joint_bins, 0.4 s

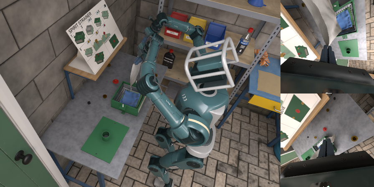R joints 124 66 -94 103 -84 90 67, 486 -333 399, 46 6 -89, -43 -86 -28, 2. L joints 124 -8 -91 74 96 -93 132, 454 -114 398, 47 5 -88, -70 63 -33, 2. Torso joints 404. Base. Camera 173 787 1228, 16 -63 -76, -93 -35 9

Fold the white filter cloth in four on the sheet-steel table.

128 127 128 128 128 128 128 1 128 129 128 129 128 128 128 12 128 130 82 116
